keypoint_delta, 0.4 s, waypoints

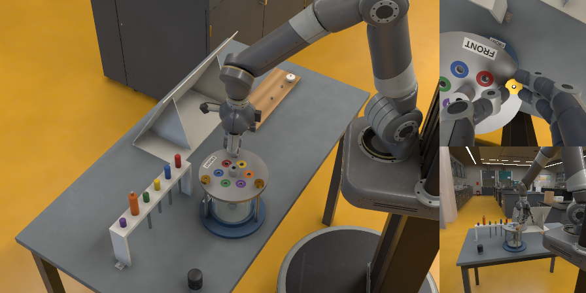R 50 1228 1160, 0 100 0, 23 0 97, 12, tips 0 -17 175, 30 10 177, 0 18 178, -30 94 177. Base. Camera 1431, 0 73 69, 100 0 0

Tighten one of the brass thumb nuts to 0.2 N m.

R499499499500500512500500487t500526487i500482491m500477490r500501500 B500500500
